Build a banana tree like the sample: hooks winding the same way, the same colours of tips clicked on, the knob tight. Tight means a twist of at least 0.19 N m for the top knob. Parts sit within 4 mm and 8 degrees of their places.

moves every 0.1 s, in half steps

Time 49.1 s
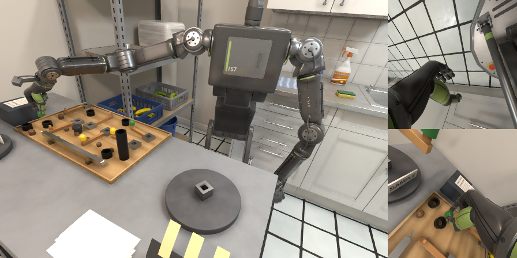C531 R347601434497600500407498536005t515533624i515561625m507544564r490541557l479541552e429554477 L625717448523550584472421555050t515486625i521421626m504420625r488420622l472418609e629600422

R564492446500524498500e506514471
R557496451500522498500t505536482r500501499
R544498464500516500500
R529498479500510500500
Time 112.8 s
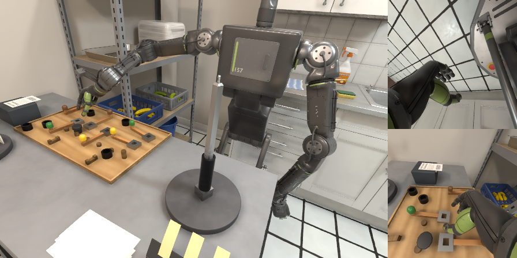C531 R383604446461587469434498575034t515513624i515581626m506544575r490540566l479539560e446547511 L627717425545550574488421560050t515486625i521421626m504420625r488420622l472418609e624600398

R489526492
R486534489500502502500
R486536489
R488532489
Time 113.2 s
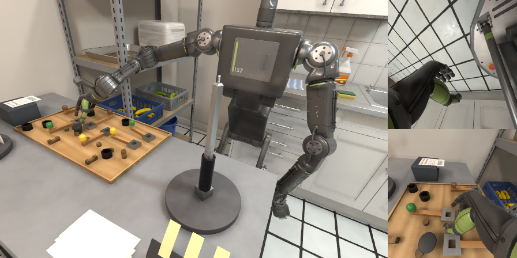C531 R380610444461586469435498576034t515513624i515581626m506544575r490540566l479539560e446554508 L627717425545550574488421560050t515486625i521421626m504420625r488420622l472418609e624600398

R491522492
R495512495t500505500i500495500
R498504500
R502500500t500505500i500495500
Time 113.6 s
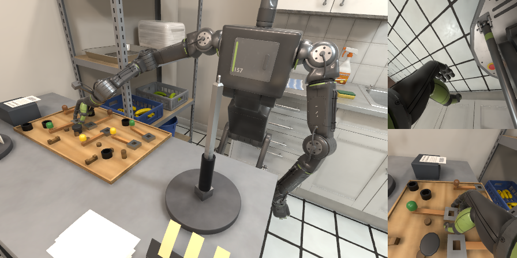C531 R378614442461586469435498576028t515517625i515577626m506544575r490540566l479539560e447558505 L627717425545550574488421560050t515486625i521421626m504420625r488420622l472418609e624600398

Rt500504500i500494500
Rt500504500i500494500
Rt500504500i500499500
R502498500t500500499i500498500
Rt501508499i501490498m500500499r500500499l500500499
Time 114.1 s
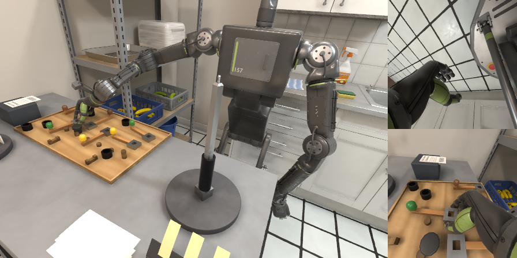C531 R378614442460586469435498576024t515519625i515574626m506544575r490540566l479539560e447558505 L627717425545550574488421560050t515486625i521421626m504420625r488420622l472418609e624600398

Rt501515497i502481496m500500497r500500497l500500497
Rt502522495i503477493l501500497
Ri502479494m500500497r500500497
Rt501523495i502478494m500500497r500500497l501501498
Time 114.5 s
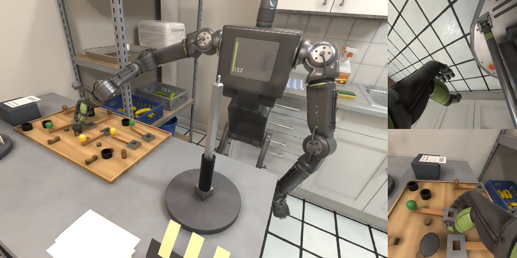C531 R378614442461586469435498576021t515520624i516570625m506544572r490540563l479539557e447558505 L627717425545550574488421560050t515486625i521421626m504420625r488420622l472418609e624600398

R502490500i502479494m500500497r500500497l500500498
R502482500t501523494m500500497r500500497l500500498
R502464498m500500497r500500497l500500498
R507446495500498500500
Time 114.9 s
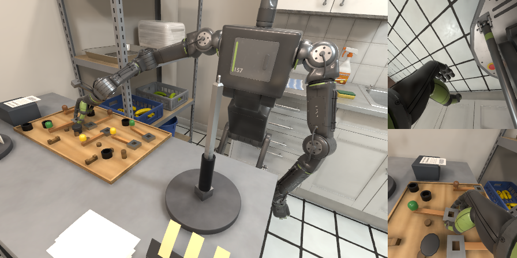C531 R378612442461586469435498576021t515521624i514570625m507544568r490540560l479540555e447556506 L627717425545549574488421560050t515486625i521421626m504420625r488420622l472418609e624600398

R515432487500490500500m500500497r500501497l500501498
R526424475500482500500
R541426461500472500500
R551430449498464500500i504478494m500501498r499501499l500501499
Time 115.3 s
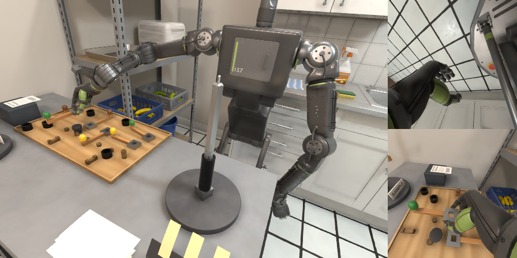C531 R384596437465587464425498567021t515521624i514571625m507544565r491541557l479541552e445549509 L627717425545549574488421560050t515486625i521421626m504420625r488420622l472418609e624600398

R559436441500458500500
R562438437500454500500
R564438436500454500500r500502499l500500499
R564438438500454500500e496480499
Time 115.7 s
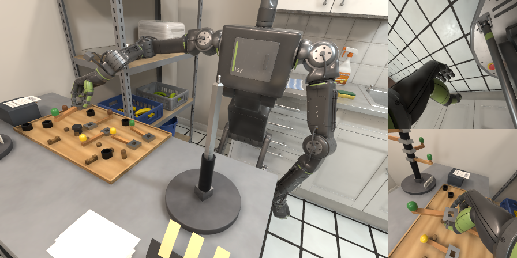C531 R395585425477587456410498543022t515521624i516571626m507545563r490542556l478542551e444544511 L627717425545549574488421560050t515486625i521421626m504420625r488420622l472418609e624600398

R562438435498454500500e495486493
R562438435498454500500
R564440436500454500500
R562438435500456500500
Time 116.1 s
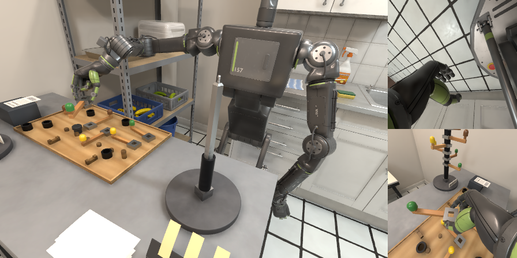C531 R411571409495587450400498505022t515521624i516571626m507545563r490543556l478542551e443544507 L627717425545550574488421560050t515486625i521421626m504420625r488420622l472418609e624600399

R562438435500456500500
R563438433498454500500
R563440433498454500500
R562440435500454500500
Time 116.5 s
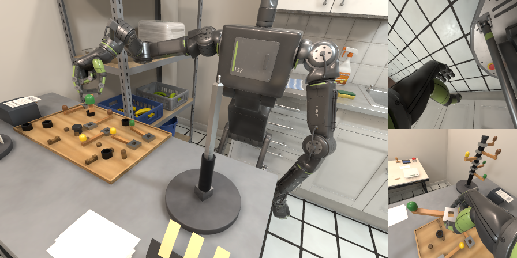C531 R425558394512586451404498472022t515521624i516571626m507545563r490543556l478542551e442548496 L627717425545549574488421560050t515486625i521421626m504420625r488420622l472418609e624600399

R562440435500454500500
R565438434500454500500
R565438434500456500500
R565440434500456500500
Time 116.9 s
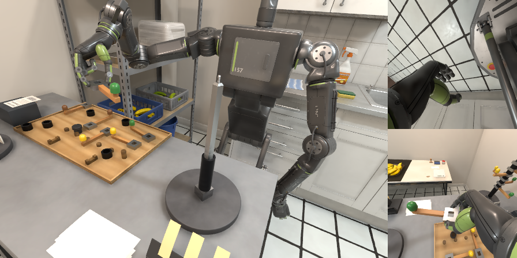C531 R437547382526587458417498444022t515521624i516571626m507545563r490543556l478542551e441549477 L627717425545549574488421560050t515486625i521421626m504420625r488420622l472418609e624600399

R565440434498456500500
R565438434498454500500
R565438434500454500500
R567440434500456500500
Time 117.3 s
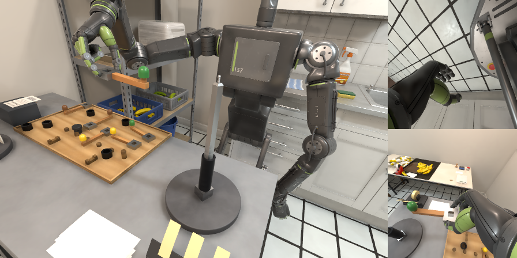C531 R453533366541587471445498417022t515521624i516571626m507545563r490543556l478542551e444543457 L627717425545549574488421560050t515486625i521421626m504420625r488420622l472418609e624600399

R568444436498456500500
R572450439498456500500
R580462447500456500500
R589472455500456500500
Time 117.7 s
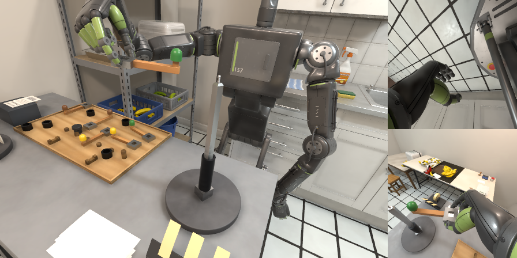C531 R469522353548587487476499403022t515521624i516571626m507545563r490543556l478542551e453534439 L627717425545549574488421560050t515486625i521421626m504420625r488420622l472418609e624600399

R597484463498454500500
R605492468498454500500
R606498471500456500500
R604496472500456500500
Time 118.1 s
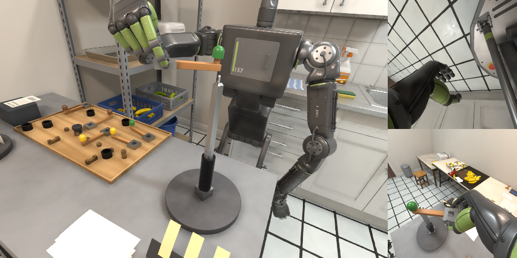C531 R491521346550587504510498401022t515521624i516571626m507545563r490543556l478542551e464529426 L627718425545549574488421560050t515486625i521421626m504420625r488420622l472418609e624600399

R595498475500460500500
R580496480498468500500
R558498487498476500500
R534496493500486500500
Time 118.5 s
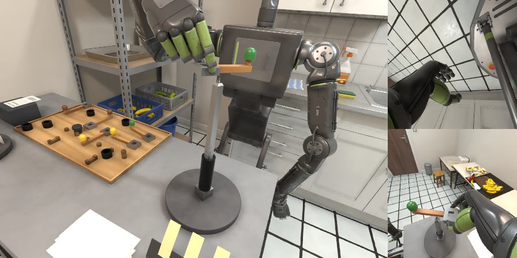C531 R508521341547587516535498406022t515521624i516571626m507545563r490543556l478542551e476524417 L627718424545549575488421560050t515486625i521421626m504420625r488420622l472418609e624600399

R515498499500494498500
R504496503
hold
hold
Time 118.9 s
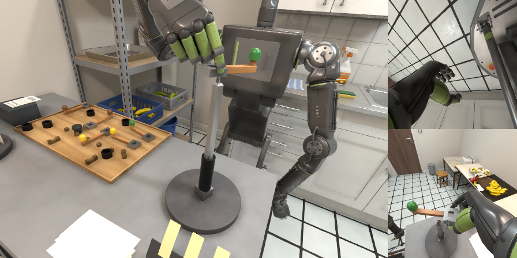C531 R510521340547586517538498407022t515521624i516571626m507545563r490543556l478542551e478523416 L627718424545549574488421560050t515486625i521421626m504420625r488420622l472418609e624600399

hold
hold
R499498506t503522495
R496498507
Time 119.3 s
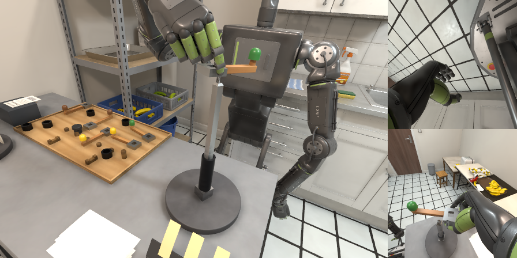C531 R510521341547586517537498407022t515521624i516571626m507545563r490543556l478542551e477523416 L627718424545549575488421560050t515486625i521421626m504420625r488420622l472418609e624600399

hold
hold
hold
R506498509500496498500
R510500518501494496500
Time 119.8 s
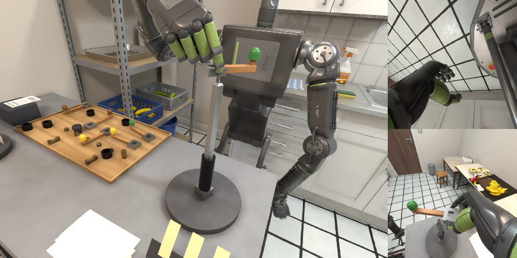C531 R510521341547586517538498407022t516521624i516571626m507545563r490543556l478542551e477524416 L627718424545549574488421560050t515486625i521421626m504420625r488420622l472418609e624600399

R515504528501492496500e486516507
R518506532501490494500
R517506528501492494500
R512510519
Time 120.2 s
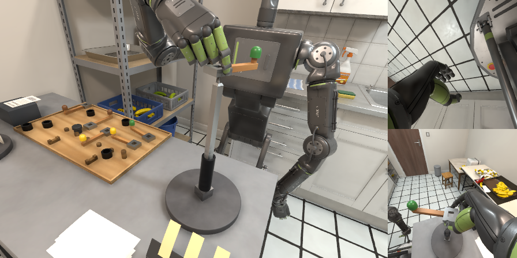C531 R514522347549584522544497410022t516521624i516571626m507545563r490543556l478542551e474529417 L627718425545549574488421560050t515486625i521421626m504420625r488420622l472418609e624600398

R506516511e488514508
R503522507e486512509
R499524504e491514506
R499530504e493520507
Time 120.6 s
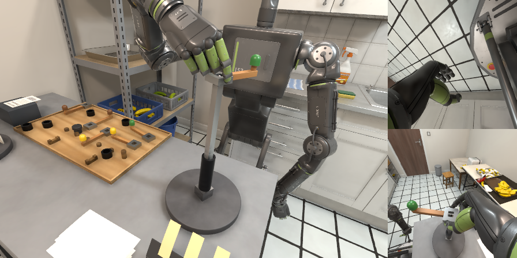C531 R515527348549584522544498410022t516521624i516571626m507545563r490543556l478542551e472532419 L627718425545549575488421560050t515486625i521421626m504420625r488420622l472418609e624600398

R499542504
R500558502
R500576502
R499588504
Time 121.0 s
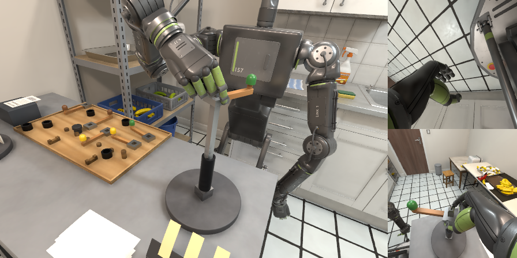C531 R515538348550584522544497410022t516521624i516571626m507545563r490543556l478542551e470541422 L627718425545549574488421560050t515486625i521421626m504420625r488420622l472418609e624600399

R499594504
R501594504
R501592504500502500500
R499588504
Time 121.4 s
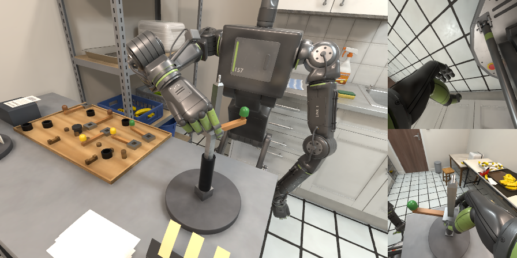C531 R515558348550584522544497410022t516521625i516571626m507545563r490543556l478542551e470555426 L627718425545549574488421560050t515486625i521421626m504420625r488420622l472418609e624600399

R499576504
R502560502
R502536502
R500518502t501517496i502484496
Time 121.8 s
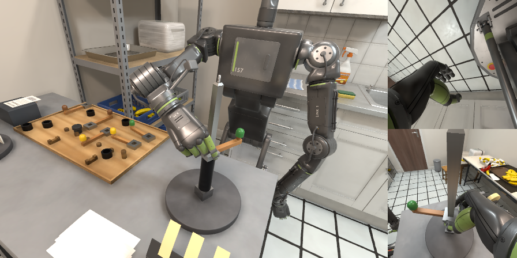C531 R515575348550584522543498410022t516521625i516571626m507545563r490543556l478542551e471562429 L627718424545549574488421560050t515486625i521421626m504420625r488420622l472418609e624600399

R500504502t500506499i500494499
Rt500499500i500501500
Rt500497500i500503500
Rt500495500i501505500
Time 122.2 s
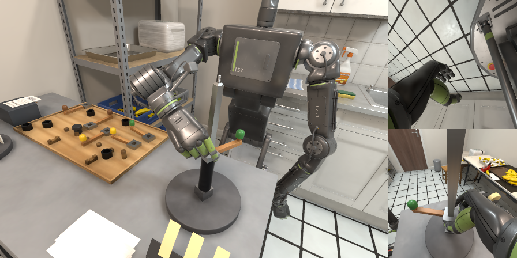C531 R515576348550584522543497410025t516519625i516573626m507545563r490543556l478542551e471562429 L627718424545550574488421560050t515486625i521421626m504420625r488420622l472418609e624600399

Rt499492500i500509500m500499505r500498504l501499504
Rt499495500i499507500m500498507r500499503l500499503
Ri499503500m500499507r500498507l501498505
Rm500500506r500499504l500499503
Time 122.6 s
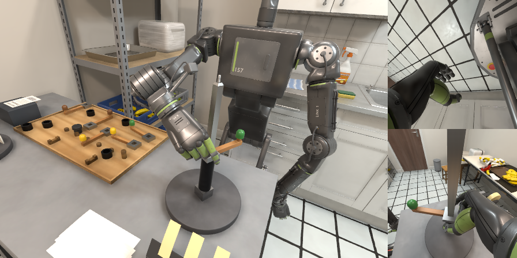C531 R515576348550584522543498410034t515513625i515581626m507543570r490542560l478540554e471562429 L627718425545549574488421560050t515486625i521421626m504420625r488420622l472418609e624600399

Rt500501500r500500504l500500503
R499496504m500501503r500500502l500500503
Rr500500502l501500502
Rr500500502
Rr500500502l501500501
Rr500499501
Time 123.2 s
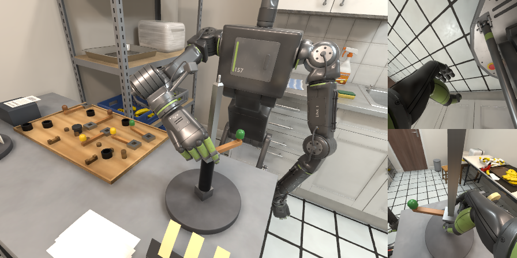C531 R515575348550584522543497410034t516513625i515580626m507544574r490541566l479539559e471562429 L627718425545549574488421560050t515486625i521421626m504420625r488420622l472418609e624600399

R500496502i500499500r500499501
R494488499t500507499i501493499m500500499r500499500
R488478498t499501500i500499500m500499500
R478462496t500509499i501492499m500499499r500500499l500500499
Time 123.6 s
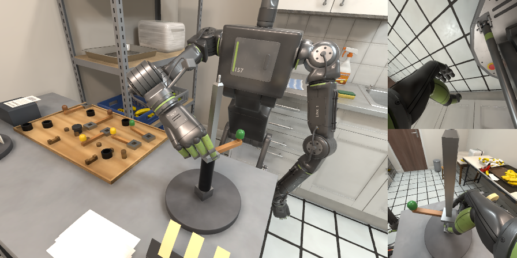C531 R514573348550584522543497410028t515517624i516576625m507544574r490540566l479539559e471561429 L627718425545549574488421560050t515486625i521421626m504420625r488420622l472418609e624600399

R468450495t500498500i500502500m500500501r500500501l500500501
R456448507t500498500r500500501l500500501
R446452524
R437464546500500502500
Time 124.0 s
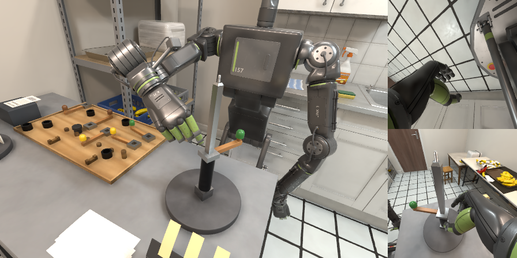C531 R503562350550584522543497410030t515516624i515578625m507544574r490540567l479539560e467555429 L627718424545549575488421560050t515486625i521421626m504420625r488420622l472418609e624600399

R433478566
R430490580500498502500
R429496587
R428498589500498502500
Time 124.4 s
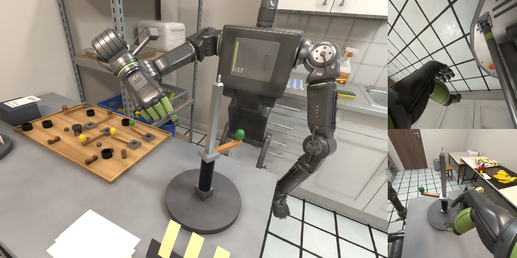C531 R487561367548585521544498410030t515516624i515578625m507544575r490540567l479539560e457557441 L627718425545549574488421560050t515486625i521421626m504420625r488420622l472418609e624600399

R428498589
R428498589500498502500
R428500589
R431506586500498502500
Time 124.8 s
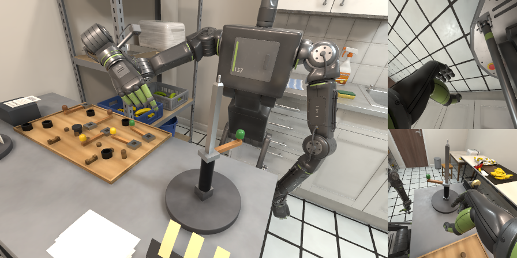C531 R472561386547586521545497410030t515516624i515578625m507544575r490540567l479539560e449559458 L627717425545549574488421560050t515486625i521421626m504420625r488420622l472418609e624600399

R434516584
R436530581502498502500
R439540579502498502500
R439550577500498502500
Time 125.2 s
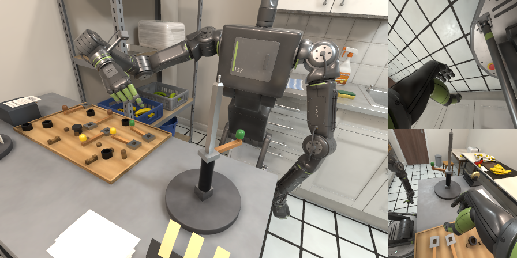C531 R457569404546586521545498411030t515516624i515578625m507544575r490540567l479539560e445560475 L627717425545549574488421560050t515486625i521421626m504420625r488420622l472418609e624600399

R442556576500498502500
R442558574
R442558574499498504500e499492563
R442560576e500488559
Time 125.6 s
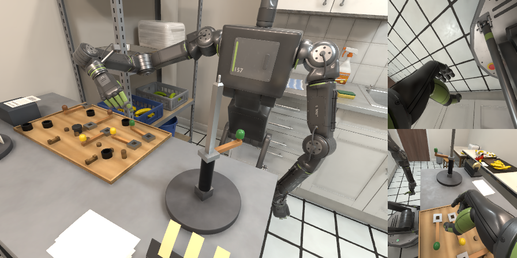C531 R444582420544587521546497411030t515516624i515578625m507544575r490540567l479539560e445560490 L627717425545549574488421560050t515486625i521421626m504420625r488420622l472418609e624600399

R442558576
R442558574502498502500
R444556572501498504500
R452550566
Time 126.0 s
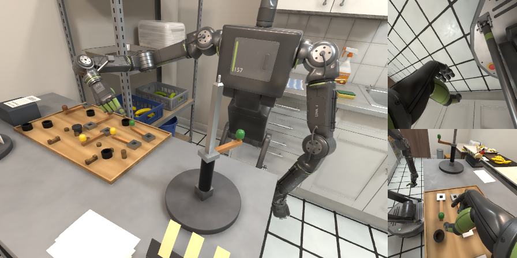C531 R431595436543588521547498412030t515516624i515578625m507544575r490540567l479539560e446558499 L627717425545550574488421560050t515486625i521421626m504420625r488420622l472418609e624600399

R458542557
R469530541500498502500
R483518525
R494508511
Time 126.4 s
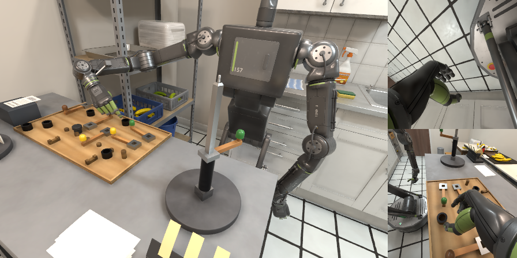C531 R424601443542588521547498412030t515516624i515578625m507544575r490540567l479539560e446558501 L627717425545550574488421560050t515486625i521421626m504420625r488420622l472418609e624600399

hold
hold
R504496501
hold
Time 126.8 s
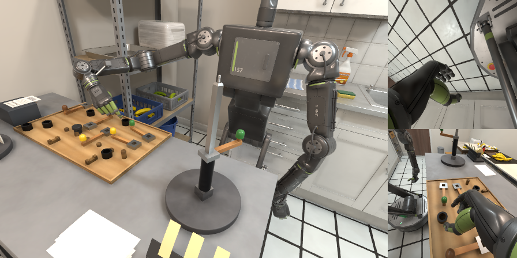C531 R424601443542588521548498412030t515516624i515578625m507544575r490540567l479539560e446558501 L627717425545549574488421560050t515486625i521421626m504420625r488420622l472418609e624600399

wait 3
R502496498
R505496497
hold
hold
